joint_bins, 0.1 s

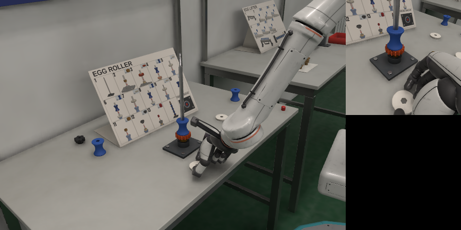R joints -46 26 123 -82 56 164, 541 253 4, 43 20 -88, 38 -92 -3, 26, tips 23 32 157, 24 97 156, 9 62 99, -14 57 89, -30 56 79. Torso joints 405. Base. Camera 99 982 617, 52 -73 -44, -83 -56 -5

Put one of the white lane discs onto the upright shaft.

128 127 128 128 128 127 21 128 128 128 128 128 128 128 128 126 128 129 127 127 129 127 128 128 128 128
